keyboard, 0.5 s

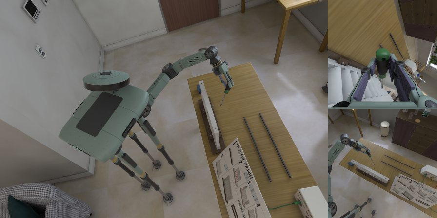R 144 1133 946, 33 79 -51, 71 -56 -42, 32. Base. Camera 2170, -21 79 58, 97 26 0

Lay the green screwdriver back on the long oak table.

> a5 f92 w74 i1 q20 j17 x32
